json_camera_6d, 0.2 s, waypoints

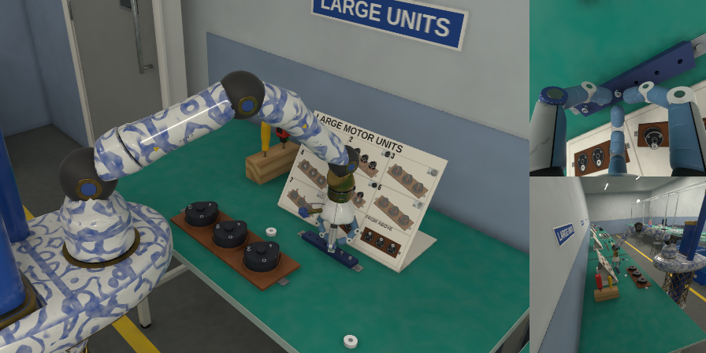R 180 178 1346, -2 86 51, 30 -48 82, 17, tips 0 -17 132, 14 8 133, -14 8 133. Base. Camera 871, 1 -86 -51
{"arm": {"position": [0.180, 0.178, 1.346], "rotation": [-0.954, -0.168, 0.247, 0.299, -0.483, 0.823], "gripper": 0.017, "thumb": [0.000, -0.017, 0.132], "index": [0.014, 0.008, 0.133], "middle": [-0.014, 0.008, 0.133]}, "base": [0.000, 0.000, 0.000]}

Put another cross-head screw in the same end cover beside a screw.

{"arm": {"position": [0.180, 0.188, 1.352], "rotation": [-0.954, -0.166, 0.248, 0.298, -0.484, 0.822], "gripper": 0.016, "thumb": [0.000, -0.017, 0.132], "index": [0.014, 0.008, 0.133], "middle": [-0.014, 0.008, 0.133]}, "base": [0.000, 0.000, 0.000]}
